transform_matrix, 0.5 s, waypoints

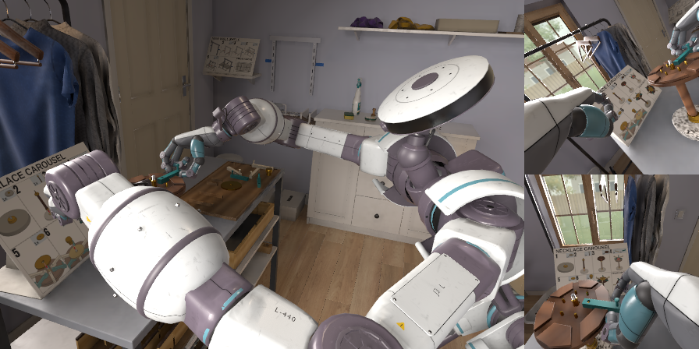R 775 -117 1061, 33 46 -82, 84 -53 4, 15, tips 24 33 133, 26 83 136, 9 55 92. L 912 201 1064, 24 -23 -94, -66 67 -33, 0, tips 45 -96 117, 40 -136 150, 7 -49 81. Base. Camera 538 864 1469, 0 -93 -37, -100 -1 4
right matrix: 0.421 0.845 0.330 0.775 0.707 -0.534 0.464 -0.117 0.568 0.038 -0.822 1.061; gripper: 0.015; thumb: 0.024 0.033 0.133; index: 0.026 0.083 0.136; middle: 0.009 0.055 0.092
left matrix: -0.712 -0.661 0.238 0.912 -0.702 0.672 -0.234 0.201 -0.005 -0.334 -0.943 1.064; gripper: 0.000; thumb: 0.045 -0.096 0.117; index: 0.040 -0.136 0.150; middle: 0.007 -0.049 0.081
base: 0.000 0.000 0.000

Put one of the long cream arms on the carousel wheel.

right matrix: 0.470 0.811 0.349 0.763 0.681 -0.584 0.441 -0.144 0.561 0.031 -0.827 1.090; gripper: 0.016; thumb: 0.024 0.032 0.133
left index: 0.040 -0.136 0.149; middle: 0.007 -0.050 0.081
